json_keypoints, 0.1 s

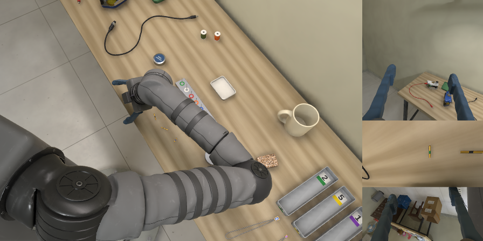R 363 -25 833, -4 58 -81, -63 -64 -43, 122. L 394 534 1270, 100 4 -7, 3 -100 -5, 124. Camera 82 -417 1685, 34 20 -92, 48 -88 -1
{"right": {"points": [367.7, -95.2, 930.5, 407.8, 20.5, 864.0, 318.4, -70.7, 802.4]}, "left": {"points": [274.7, 529.6, 1278.1, 396.7, 462.0, 1266.4, 392.0, 605.8, 1273.3]}}

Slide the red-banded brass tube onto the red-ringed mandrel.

{"right": {"points": [369.2, -93.7, 930.3, 407.8, 22.9, 863.3, 319.2, -72.2, 801.4]}, "left": {"points": [275.6, 528.4, 1278.6, 397.5, 460.7, 1266.7, 392.9, 604.5, 1273.8]}}
